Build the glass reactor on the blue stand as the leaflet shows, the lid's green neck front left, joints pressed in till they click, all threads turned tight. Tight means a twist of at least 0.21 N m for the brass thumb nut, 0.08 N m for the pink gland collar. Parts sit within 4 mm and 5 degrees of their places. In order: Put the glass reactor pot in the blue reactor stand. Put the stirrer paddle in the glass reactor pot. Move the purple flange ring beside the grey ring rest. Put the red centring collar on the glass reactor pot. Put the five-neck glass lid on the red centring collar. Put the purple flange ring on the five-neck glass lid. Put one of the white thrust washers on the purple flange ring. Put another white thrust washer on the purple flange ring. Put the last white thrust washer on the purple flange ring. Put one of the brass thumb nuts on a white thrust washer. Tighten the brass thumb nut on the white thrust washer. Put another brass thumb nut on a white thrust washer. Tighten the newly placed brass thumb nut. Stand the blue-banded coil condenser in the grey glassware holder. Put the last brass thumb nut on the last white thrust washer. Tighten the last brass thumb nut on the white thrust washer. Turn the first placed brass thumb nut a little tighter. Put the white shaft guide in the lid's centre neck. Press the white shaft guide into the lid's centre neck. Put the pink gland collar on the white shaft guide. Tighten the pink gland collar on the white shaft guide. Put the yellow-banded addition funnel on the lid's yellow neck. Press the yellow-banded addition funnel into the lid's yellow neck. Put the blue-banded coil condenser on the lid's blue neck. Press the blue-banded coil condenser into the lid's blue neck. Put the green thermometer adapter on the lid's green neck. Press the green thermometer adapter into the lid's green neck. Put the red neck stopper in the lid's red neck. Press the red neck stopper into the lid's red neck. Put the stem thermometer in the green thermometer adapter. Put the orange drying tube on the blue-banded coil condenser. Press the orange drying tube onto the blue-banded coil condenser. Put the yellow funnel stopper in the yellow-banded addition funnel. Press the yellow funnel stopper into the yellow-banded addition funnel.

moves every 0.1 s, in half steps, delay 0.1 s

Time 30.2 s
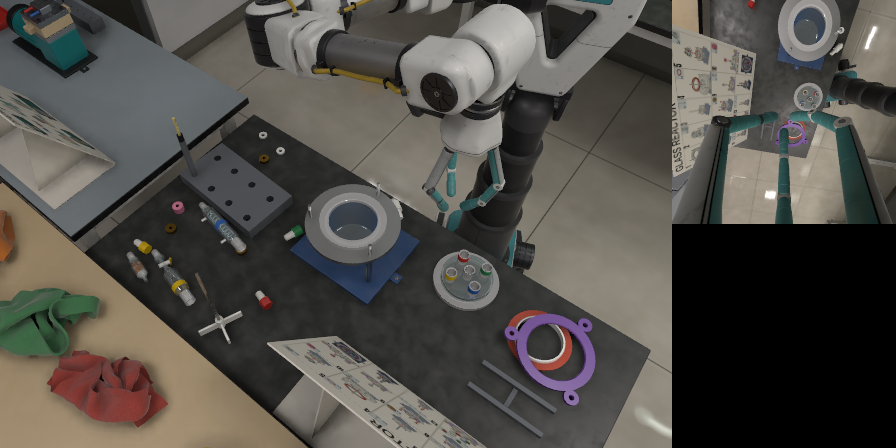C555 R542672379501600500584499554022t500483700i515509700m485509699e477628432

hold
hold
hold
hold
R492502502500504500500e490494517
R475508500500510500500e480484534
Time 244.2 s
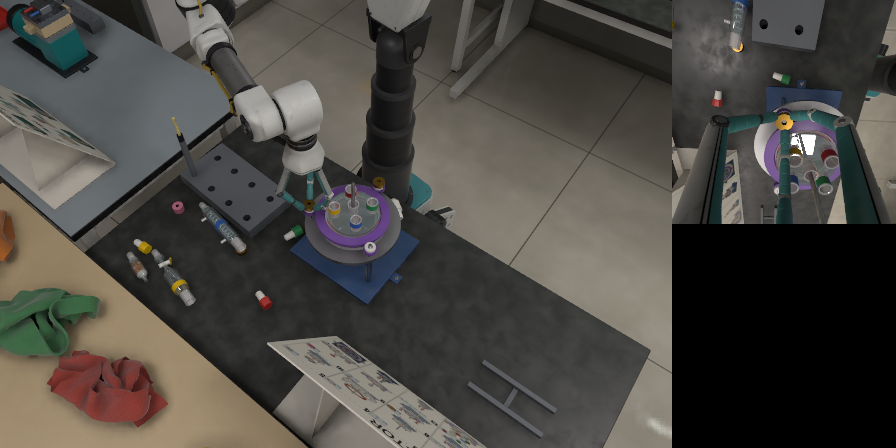C555 R479739429500600501594500535022t500483699i515508699m486510699e430664502

hold
hold
hold
R504498499498478500500t500511497i484495495m513489495
R504500499498450500500t500504499i495498499m504496499
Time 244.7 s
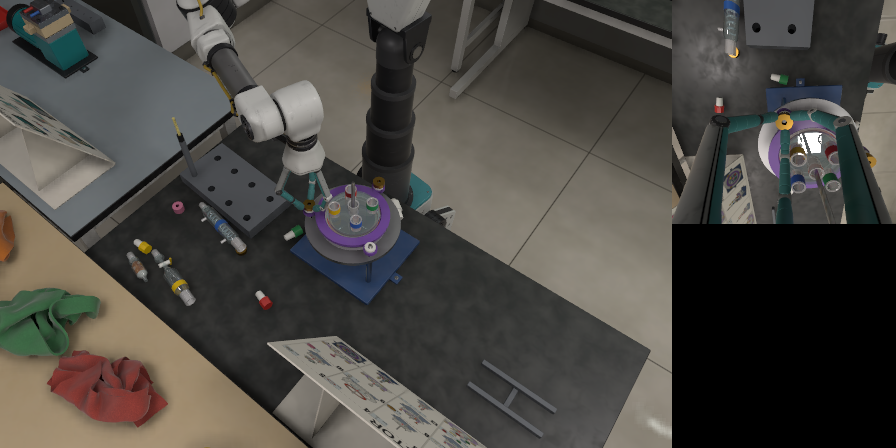C555 R479739429500600501594500534022t500483699i516508699m486510699e430664502

R502498500500412500500t500499500i501500500m499500500
R502498500500382500500t500499500i502500500m499501500
R502496500500362500500t500498500m499502500
R502494501500352500500t500498500i502500500m499503500
R502492501500348500500t500497500i502501500m498502500
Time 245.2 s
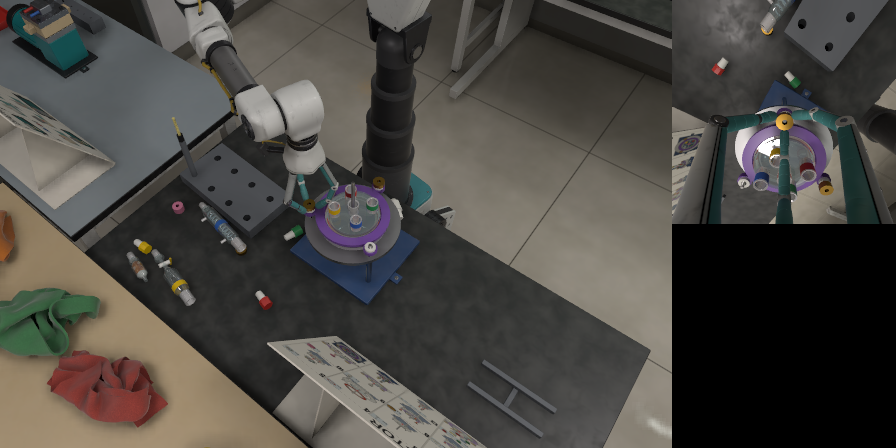C555 R479738428500600500546500589028t500480699i518510700m483511699e430660502

R502494501500346500500
R502498500500346500500t500498500i502501500m498500500
R502502500500350500500m498500500
R502506500500370500500
R502508501500396500500t500499501m499500500
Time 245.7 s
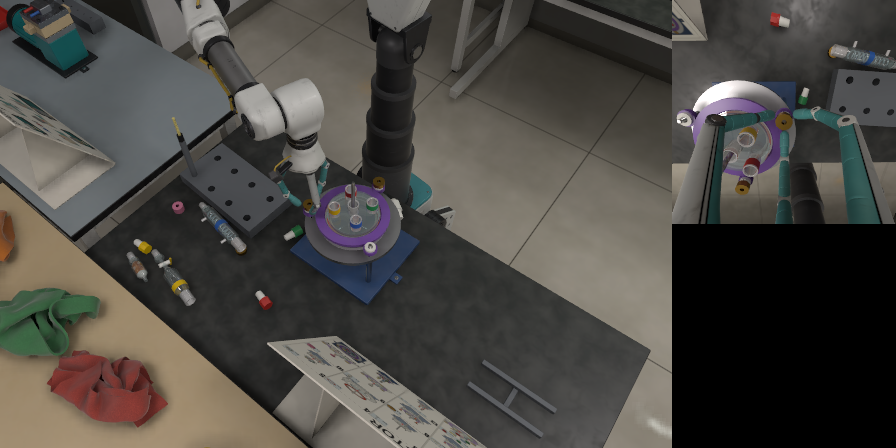C555 R479738428500600500449500586034t500477699i520511700m480512700e429656501

R502506501500432500500
R502502500t500499500
hold
hold
hold
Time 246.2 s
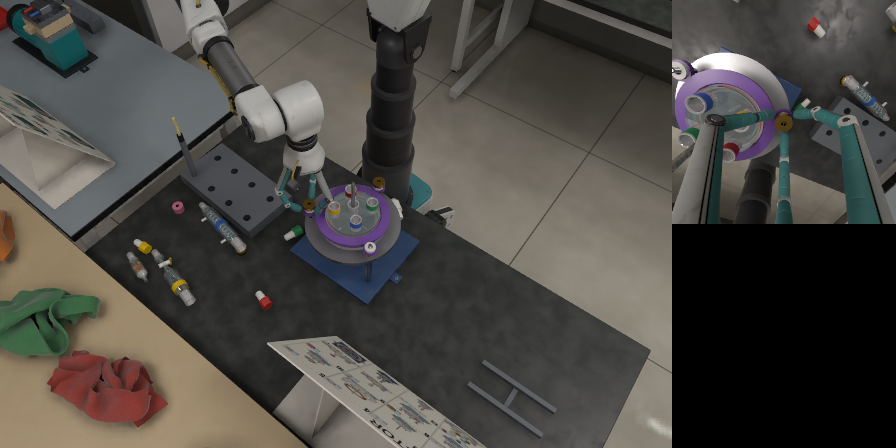C555 R479739428500600500426500567034t500476699i521511700m480512700e429655501

hold
Rt500502500i497499500m502498500
Rt500504500i495497500m504497500
Rt500504500i495497500m504497500
Rt500504500i495497500m504497500
Rt500504501m500499500
Rt500501500i499500499
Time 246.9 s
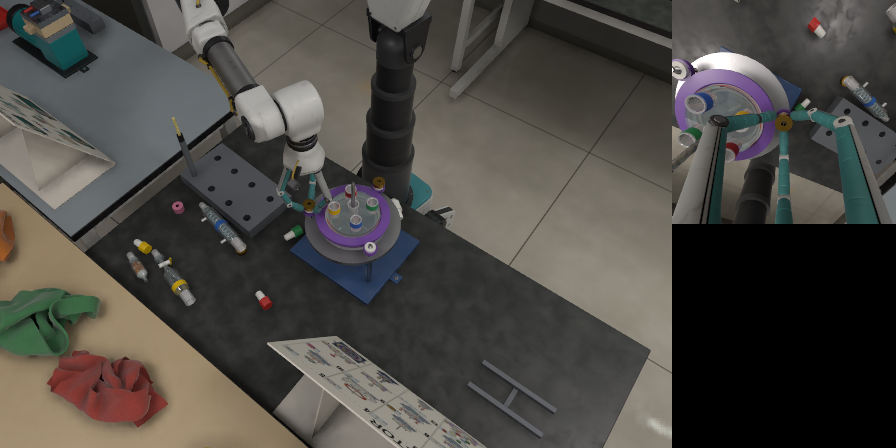C555 R479739428500600500426500567025t500481700i516509700m482510700e429655501

Rt500507497i488494495m511494496
Rt500515494i479488491m522488491
hold
Rm520488492
hold
Ri480490492
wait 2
R504498501500504500500
R504498501500508500500
R504498501500510500500
R504498501500512500500
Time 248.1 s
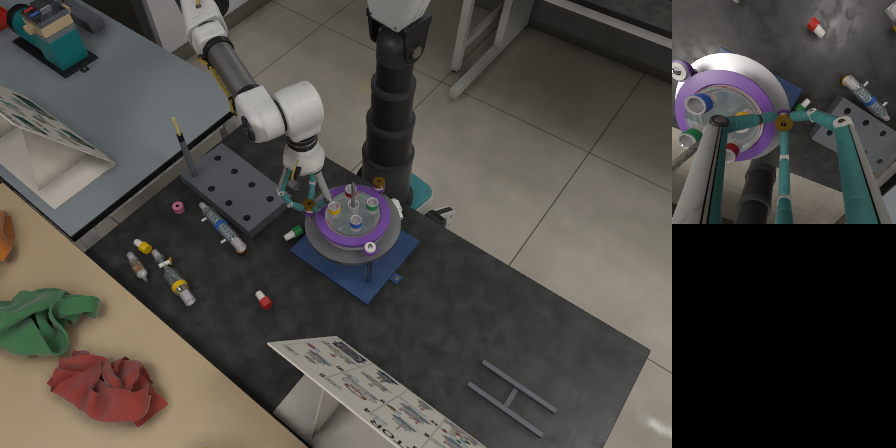C555 R479739428500600500427500569022t500483699i515508699m485510699e429655501

R504498501500512500500
R504498501500512500500t500515495i477490492m520485492
R504498501500510500500t500517494i474489490m522483490
Rt500519493i471488488m524481488
Rt500520493i470488488m526480488
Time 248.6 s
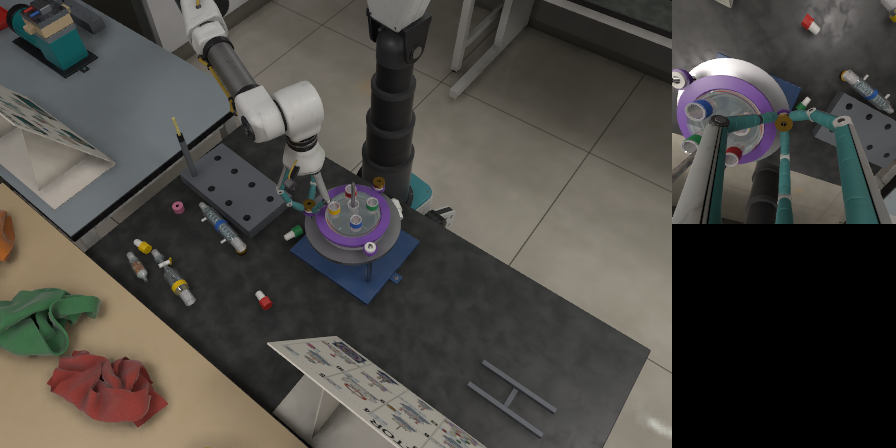C555 R479739428500600500433500574022t500483698i515507699m485510699e429656501

hold
hold
R504498501500504500500
R504498501500508500500
R504498501500510500500i470490488m525479488
R504498501500512500500
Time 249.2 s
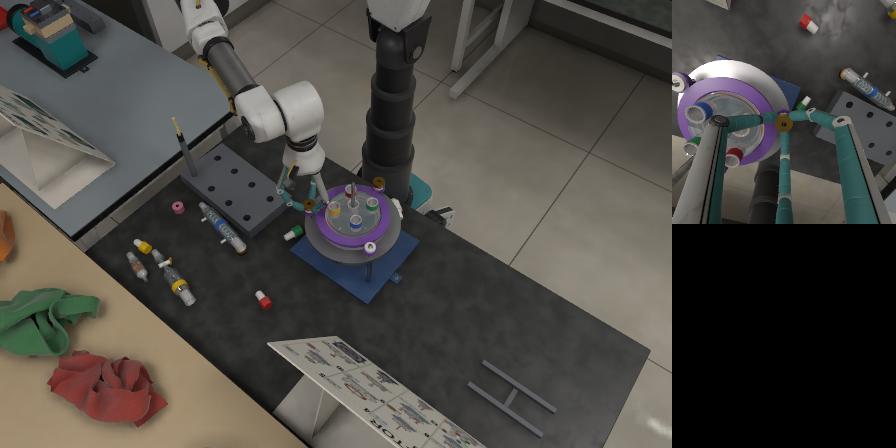C555 R479739428500600500435500576021t500483698i515507699m485511699e429656501

hold
hold
hold
Ri469491487m524478487
hold
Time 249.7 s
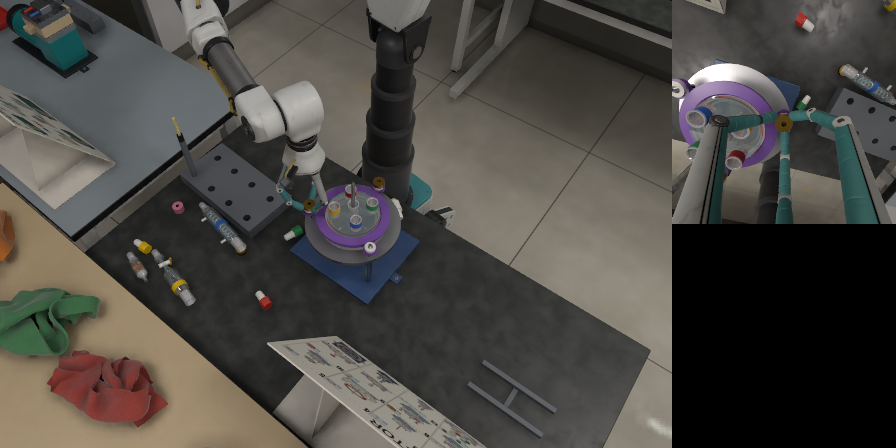C555 R479739428500600500438500579021t500483698i515507699m485511699e429656501

hold
R504498501500504500500
R504498501500508500500
R506498501500512500500
R506498501500512500500
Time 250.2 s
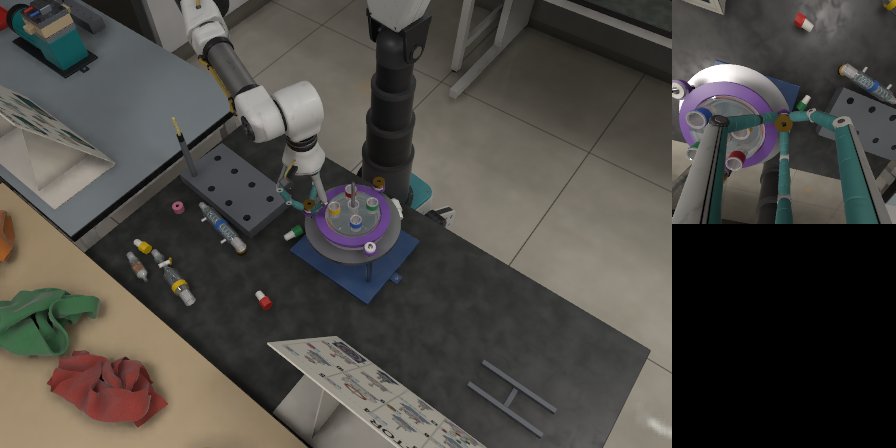C555 R479740428500600500440500580021t500483698i514507699m485510699e429656501

R506498501502510500500
hold
Ri469491488m524478488
hold
hold
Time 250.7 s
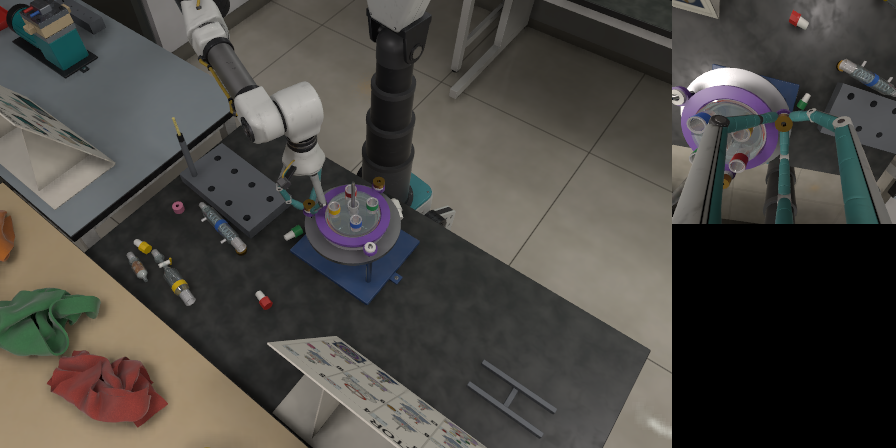C555 R479740428500600501444499583021t500483698i514508699m484510699e429656501

R507498502500508500500
R507498502500516500500
R507498502500522500500
R507498502500524500500
R506498501500526500500
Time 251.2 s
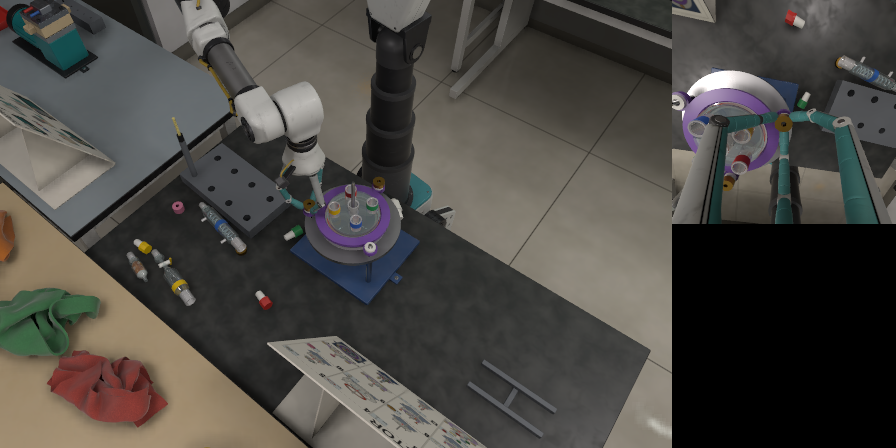C555 R479740428500600501451499587021t500483698i514508699m484510699e429656501

R506498501500524500500
R506498501500518500500
hold
hold
hold
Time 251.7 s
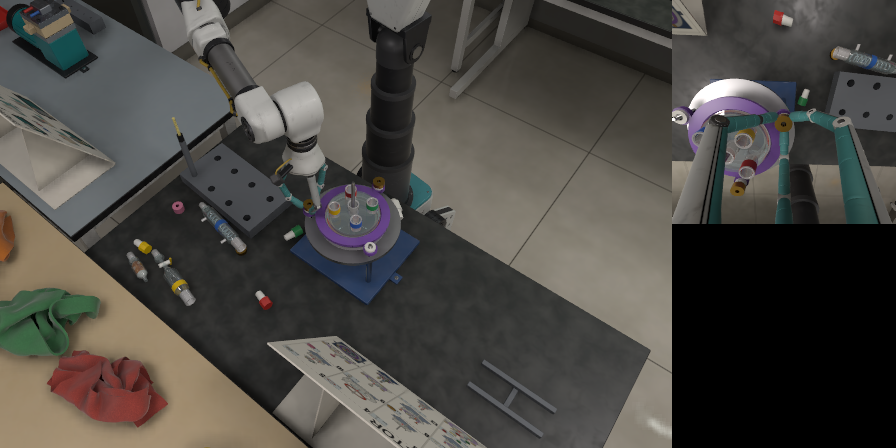C555 R479740428500600501462499592021t500483698i514508699m484510699e429657501

Ri469492488m525477487
hold
R506498501500502500500t500521492i467490486m528476485
R506498501500506500500t500523491i465489485m530475484
R506498501500510500500
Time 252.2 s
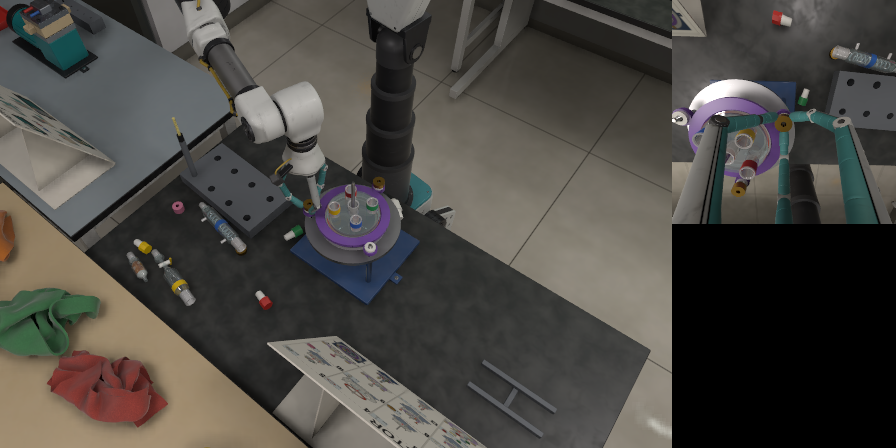C555 R479740428500600501462499593021t500483698i514508699m484510699e429657501

R506498501500514500500
R507496502500516498500
R507496502500516498500
R506498501500516500500
R506498501500516500500
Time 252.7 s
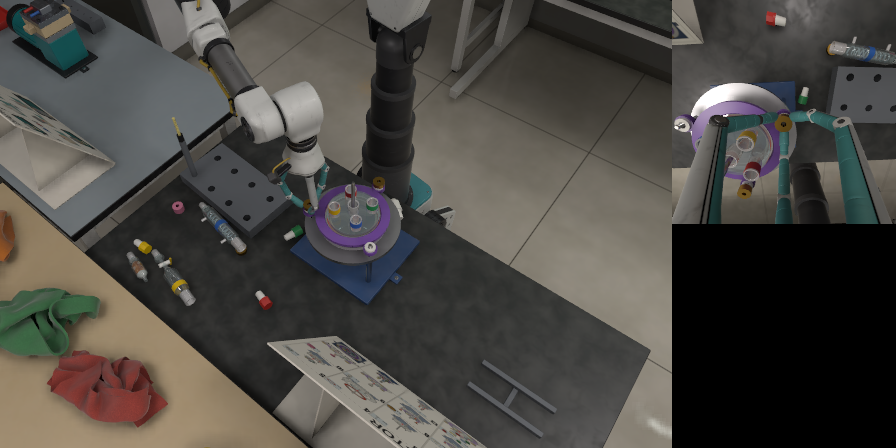C555 R479740428500600500471500596021t500483698i514508699m484510699e429657501

R506498501500516500500
R506496501500516500500
R506496501500516500500
hold
hold
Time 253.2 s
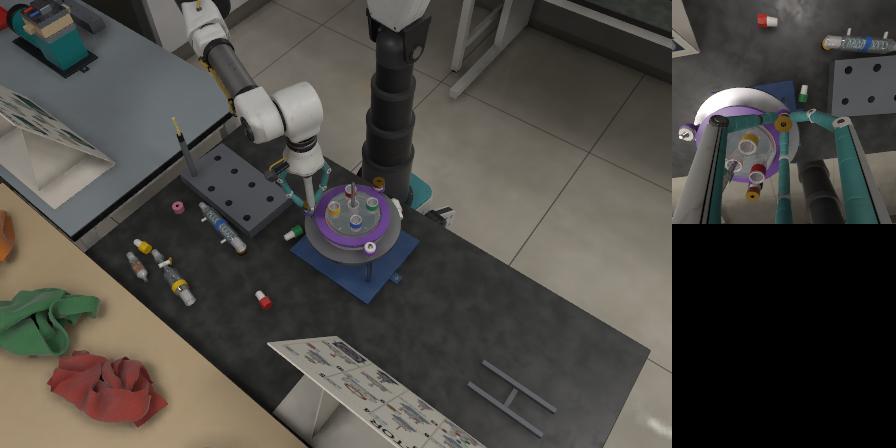C555 R479740428500600501481499598021t500483698i514508699m484510699e429657501

hold
hold
R506498501500506500500t500525491i462488483m533472481
R506498501500510500500t500527489i460487481m536471479
R506498501500514500500i459486481
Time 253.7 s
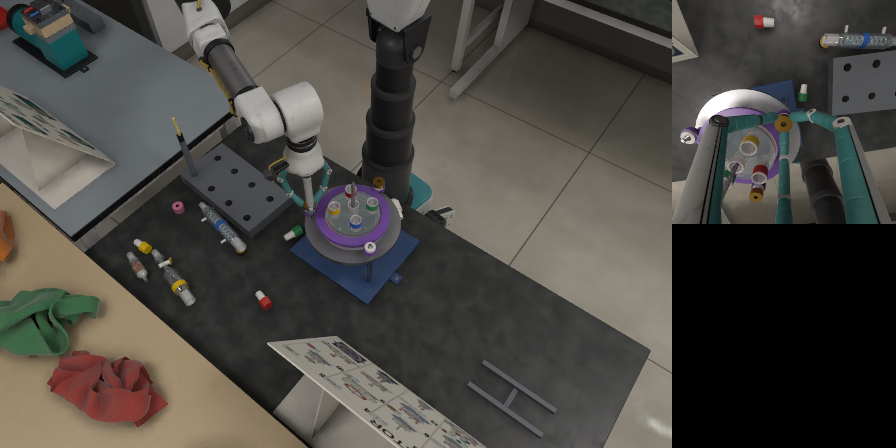C555 R479740428500600501484499599021t500483698i513508699m484510699e429657501

R506496501500516500500m535471480
R506496501500516500500
R506496501500516500500
R506496501500516500500
R506496501498516500500
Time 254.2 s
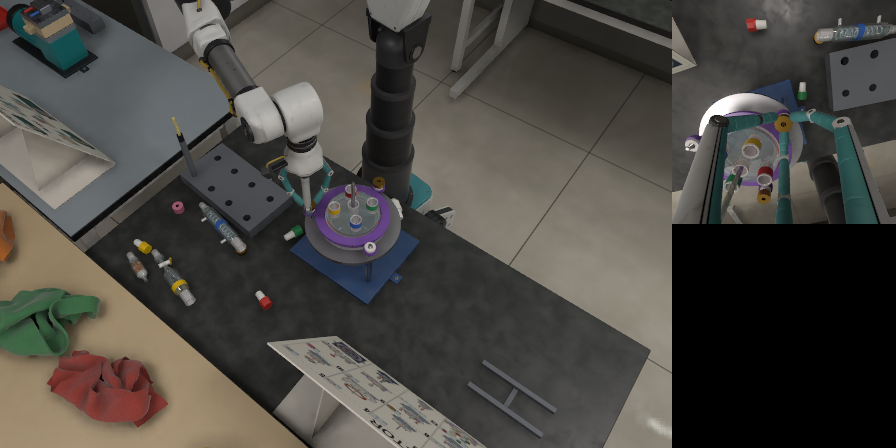C555 R479740429500600501494499600021t500483698i513508699m484510699e429658501

R506496501498516499500
R506496501500516498500
hold
hold
hold
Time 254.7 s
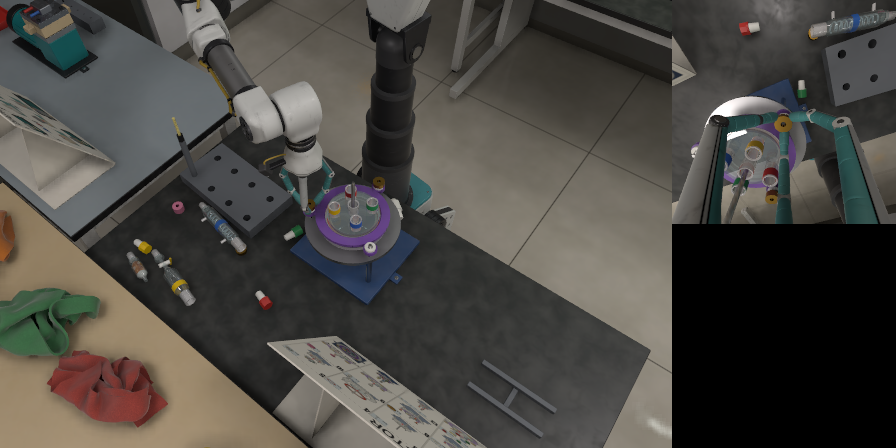C555 R479740429500600501503499600021t500483698i513508699m484510699e429658502

Ri460487481m536471479
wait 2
R508496500498504500500t500531488i456485478m542468474
R508496500498508500500t500531487i455484477m543467473
R508496500500512500500t500532487m542467473
R508496500500514500500m541468474
R508496500500514500500
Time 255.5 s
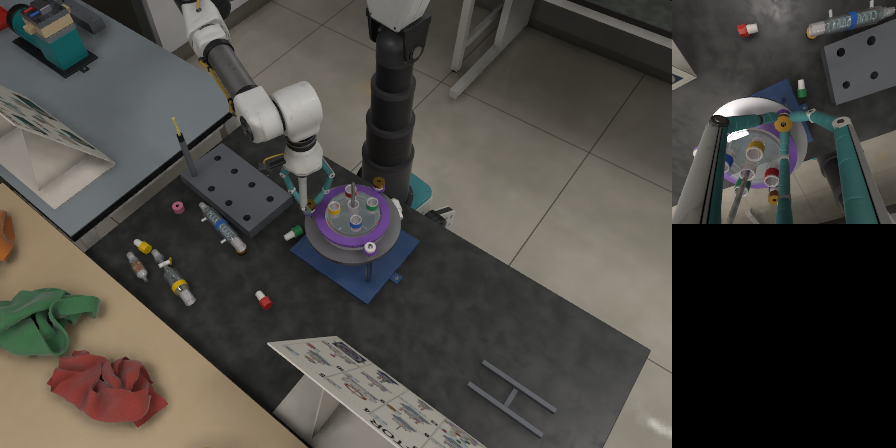C555 R479740429500600500507500600020t500484698i513507699m485510699e429658502

R508496500500514500500
R508496500500514500500
R508496500500514500500
R508496500500514500500
R508496500500514500500
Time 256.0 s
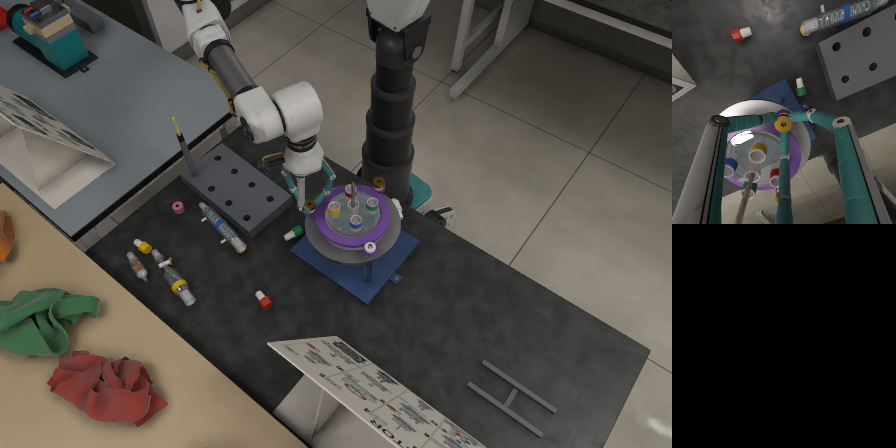C555 R479740429500600501516499599020t500484698i513507699m485510699e429659501

R508496500500514500500i454486477m540467474
R508496500500512500500
hold
hold
hold
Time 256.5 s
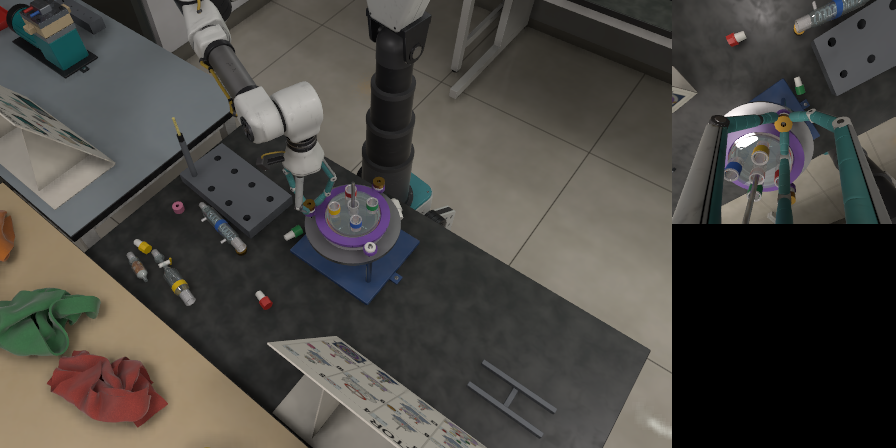C555 R479740429500600501523499597020t500484698i513507699m485510699e429659501

hold
R508496500500506500500t500532486m541466473
R508496500500510500500
R508496500500514498500
R508496498498514499500
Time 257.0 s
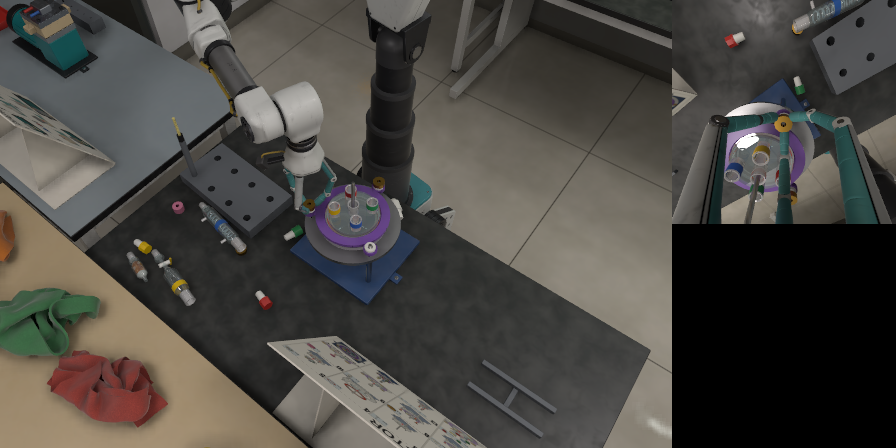C555 R479740429500600501526499597020t500484698i513507699m485510699e430659501

R508496500498514499500
R508496500500514500500
R508496498500514500500
R508496498500514500500
R508496498500514500500
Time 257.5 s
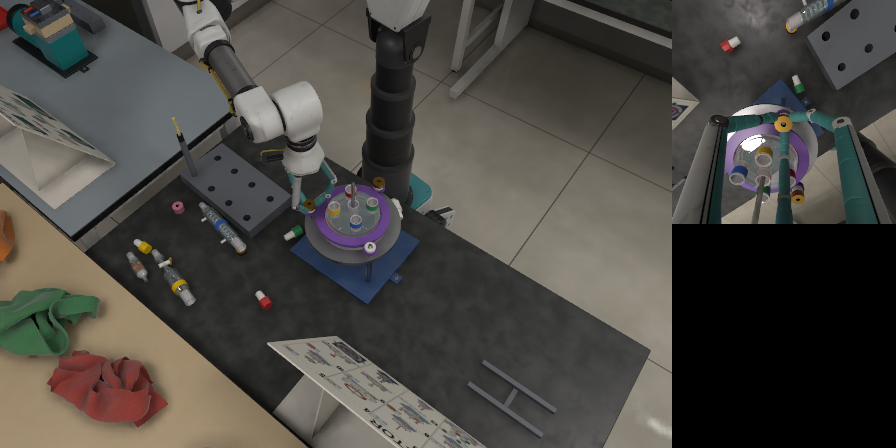C555 R479740429500600501534499594020t500484698i513508699m485510699e429659502

R508496498500514500500
R508496498500514500500
R508496498498512500500
R508496498498510500500
hold
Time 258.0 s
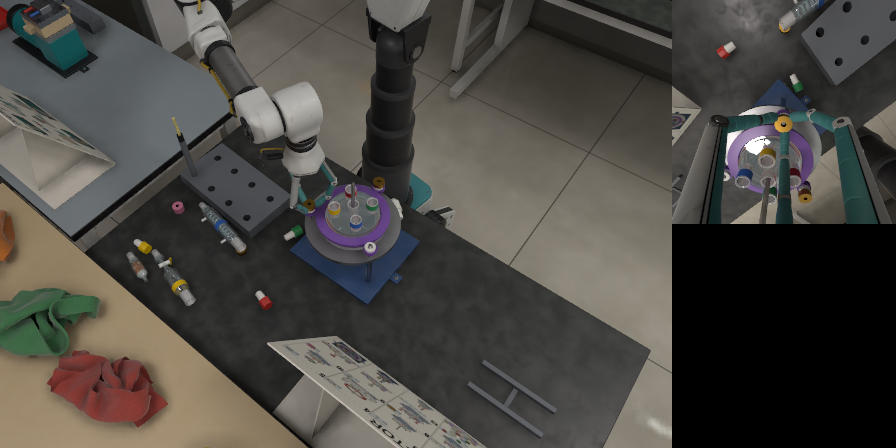C555 R479740429500600501542499591020t500484698i513507699m485510699e430660502

Ri454487477m541465472
hold
hold
R508496498500504498500t500533486i452486476m543464471
R508496498500508498500i452486475m543463470
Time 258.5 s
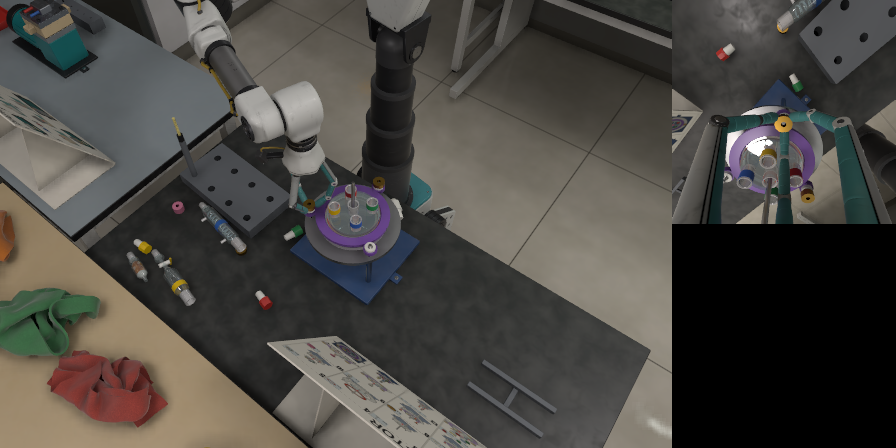C555 R479740429500600501544500590020t500484698i513508699m485510699e430660502

R508496498500512500500
R508496498500512500500
R508496498500512500500
R508496498498514500500
R508496498498514500500
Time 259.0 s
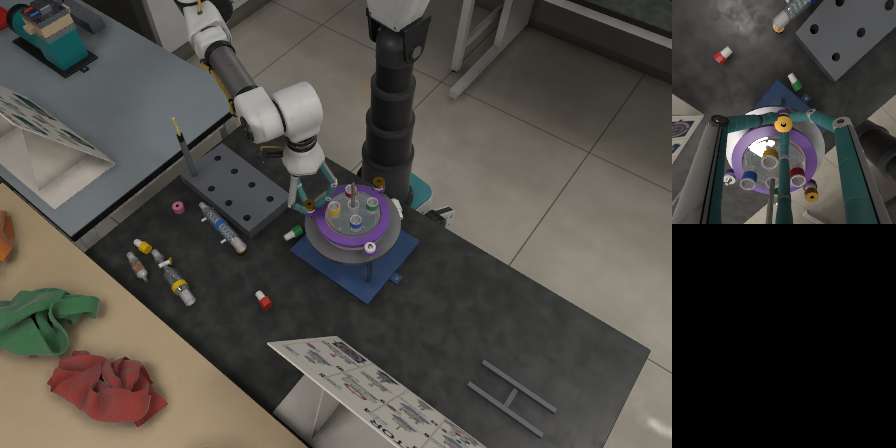C555 R479740429500600501549499587020t500484698i513508699m485510699e430660502

R508496498498514500500
R508496498500514500500
R508496498500512500500
R508496498500510500500
hold
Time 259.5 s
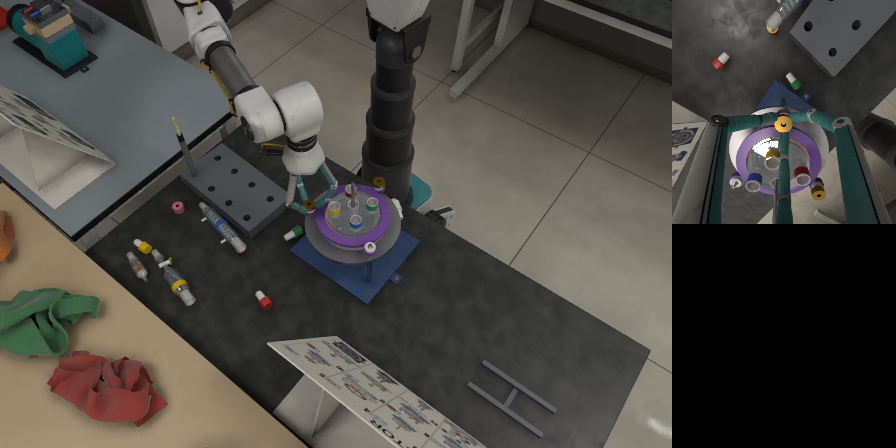C555 R479740429500600501556500583020t500484698i513507699m485510699e430660502

hold
hold
hold
R508496498500480498500t500517494i475491490m524481488
R508496498498456499500t500501500i500500501m500500501
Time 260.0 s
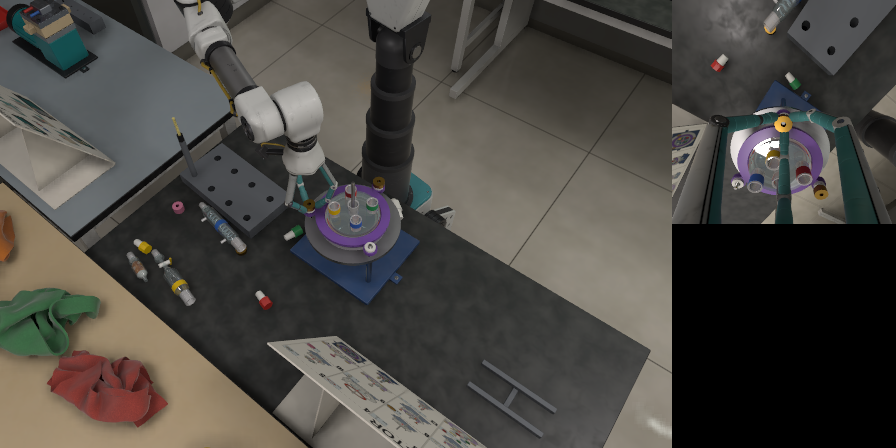C555 R479740429500600501556499583021t500483698i513508699m484510699e430660502

R508494498498424499500t500499500i501500500m499501500
R508490498498396500500t500499500i501501500m499501500
R506490499500378500500t500499499i500500499m498502499
R504490499500370500500t500498500i501500499m497502500
R502494500500366500500t500498500
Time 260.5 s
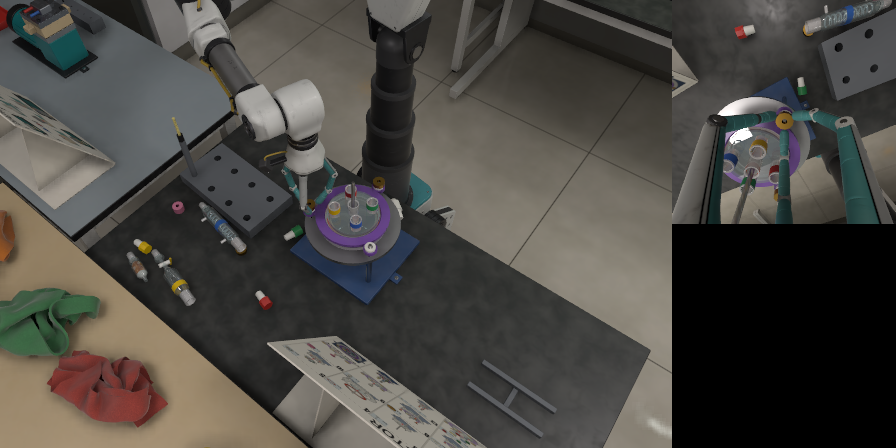C555 R480738429500600500493500600029t500480698i517512700m482511699e429657501

R500498500500368500500t500499500i500498499
R502504500500386500500t500501500i499498499
R502506500500408500500
R502504500500442500500
R502502501500468500500
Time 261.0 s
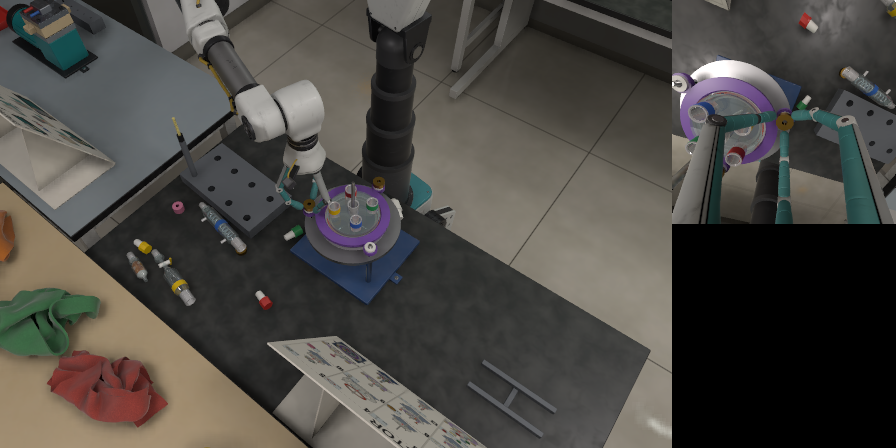C555 R479739428500600500429500570029t500480698i517510699m481512699e429655501

hold
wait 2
Ri499499500
Rt500499501i501501500m501498500
Rt500502502i501501501m503497501
Rt500502501m503497500
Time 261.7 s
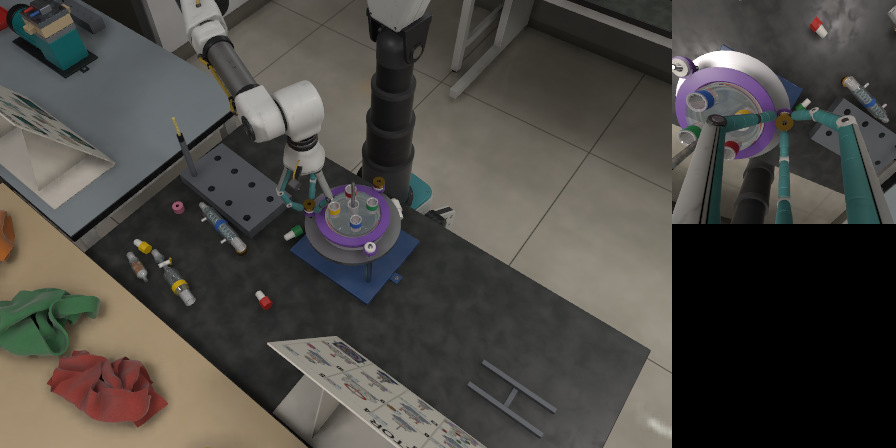C555 R479739429500600500425500566029t500480699i518510699m482510699e429655501

Rt500504500m504498500
Rt500503499i497498499m504498499
Rt500513495i484491494m516491494
Rt500517494i479488492m521488492
Rt500519493i477487491m524486490
R502498500t500520493i476486490m525486489
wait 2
R502498500500504500500t500519493i477485490
R500498500500508500500
R500498500500512500500
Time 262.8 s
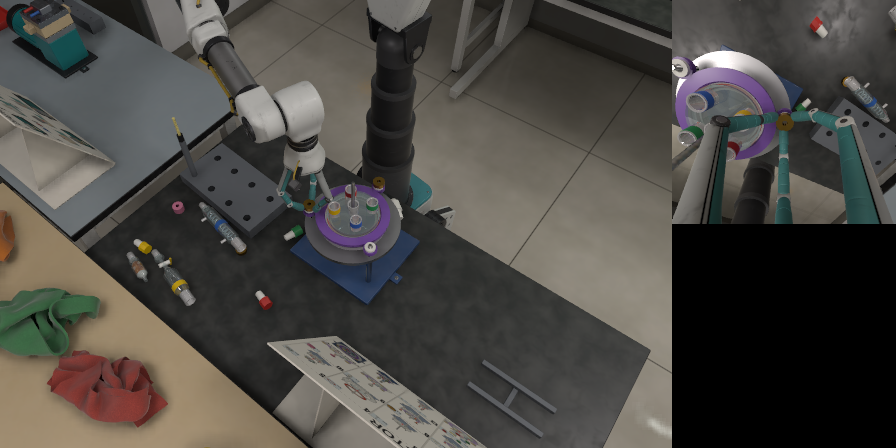C555 R480739429500600500425500567021t500484698i516510699m485508699e429655501

R500498500500512500500
R500498500500512500500t500521492i475485489m527484487
R500498500500512500500t500523491i471483487m530482485
Rt500526490i468482485m533480483
Rt500528489i466481483m534479482
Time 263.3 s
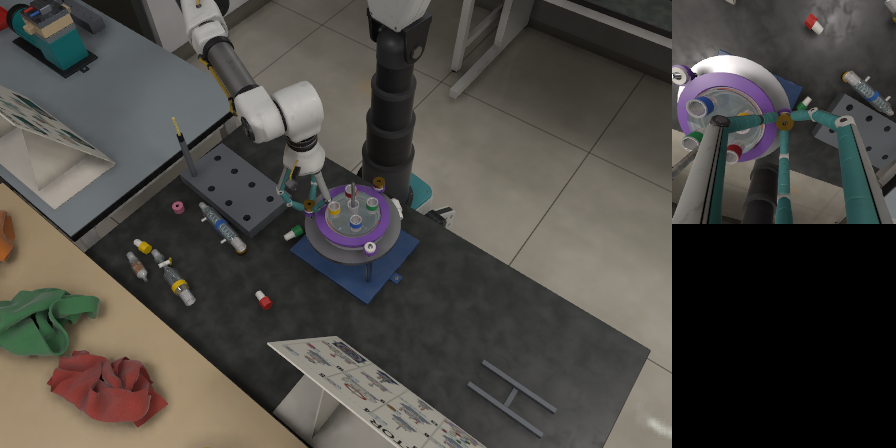C555 R480739429501600500431500572021t500484698i516508698m486509699e429655501

hold
Rt500527489i465482483m534478482
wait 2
R500496500499506502500
R500496500499508502500
R500498500500512502500
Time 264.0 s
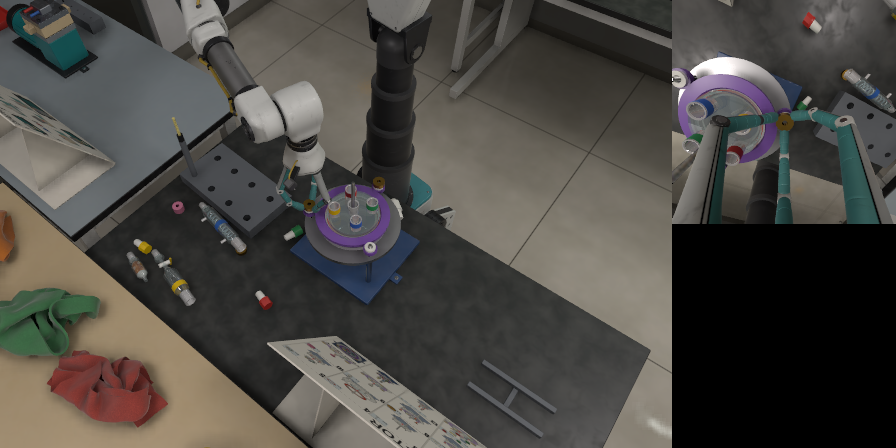C555 R480739429500600500433500574021t500484698i516508698m486509699e429655501

R500498500500512500500i465483484m533477482
R500498498500510500500
hold
Ri464484483m532476482
hold
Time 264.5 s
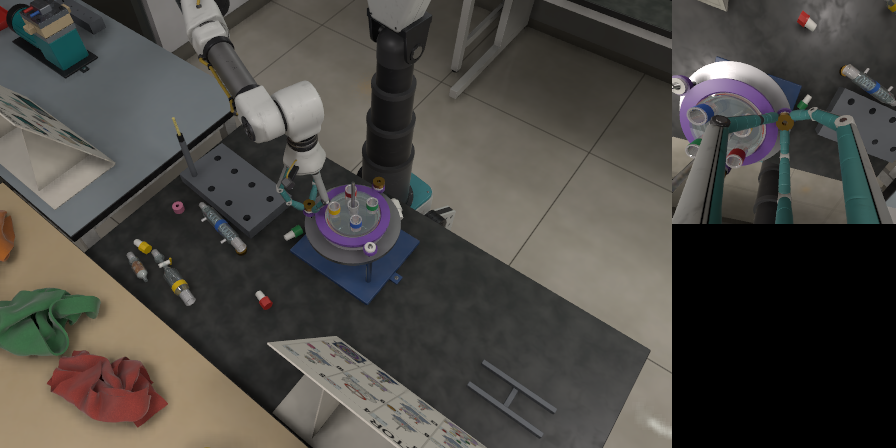C555 R480739429500600500437500578021t500484698i517508698m487509699e429656501

hold
R500496500500504500500i464485484m532475482
R500496500500508500500
R500496500500512500500
R500498500500514502500m531474482
Ri463486483
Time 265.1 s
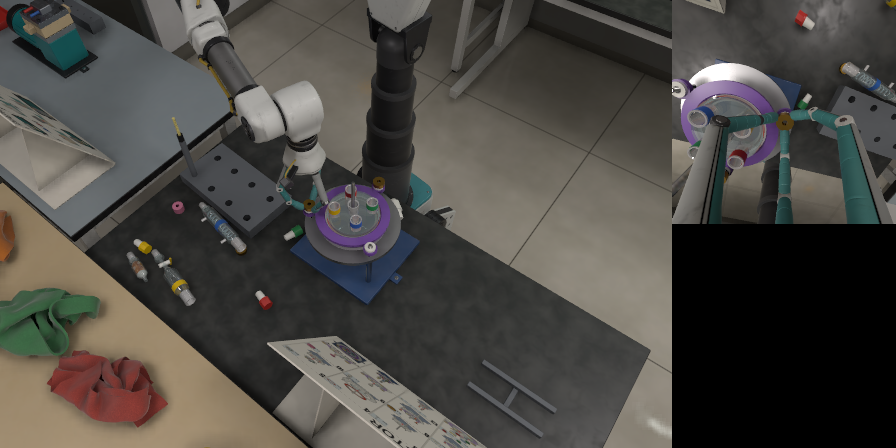C555 R480739429501600500441500581021t500484698i517507698m487509699e429656501

hold
Ri462487484m530473482
hold
hold
R500496498500506500500t500533486i455483477m537468476
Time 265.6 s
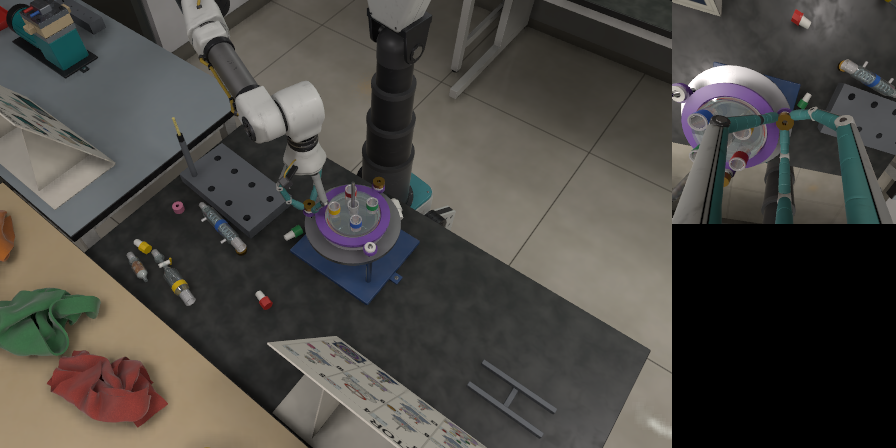C555 R480739429500600500442500582021t500484698i517507698m487509699e429656501

R500496498500510500500t500535485i453483476m539467474
R500496500500512500500i452483475
R500498500498512500500m539466473
R500498500498510500500
hold
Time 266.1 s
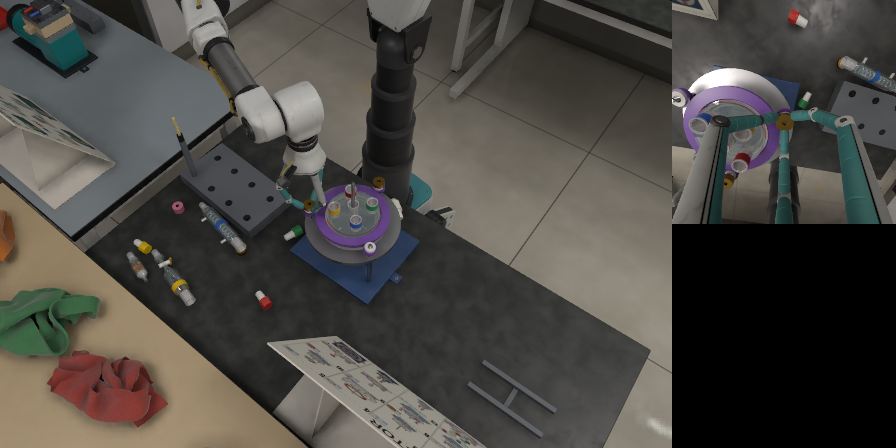C555 R480739429500600500447500585020t500485698i516508698m486508698e429656501

hold
hold
hold
R500496500500506500500t500535484m541466472
R500496500500510500500i452481474
R500496500500514502500
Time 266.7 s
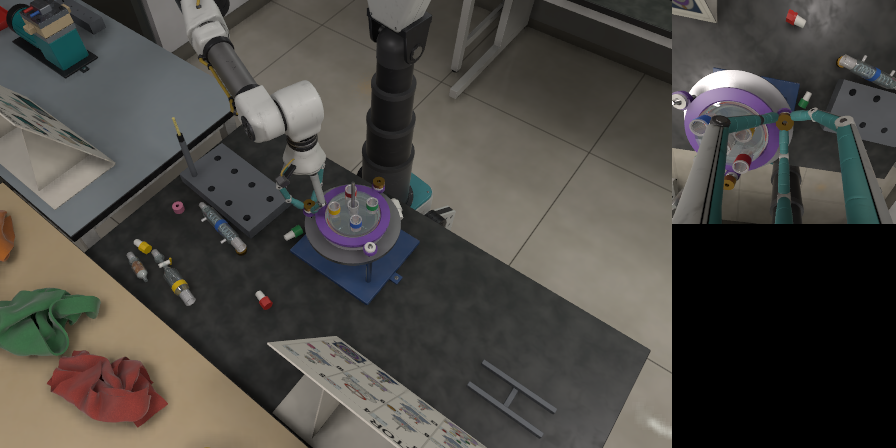C555 R480739429501600500449500586020t500484698i516508698m486508699e429656501

R500496500500514502500
R500496500500514502500
R500496500500514500500
R500496500500514500500
R500496500500516500500
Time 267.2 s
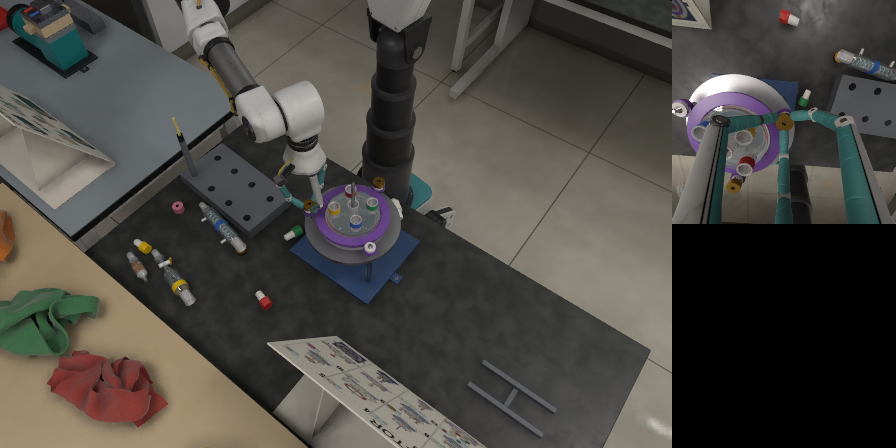C555 R479739429500600500457500590020t500484698i516508698m486508699e429656501

R500496500500516500500
R500496500500516500500
R500496500500514500500
R500496500500514502500i452482474m541465471
hold
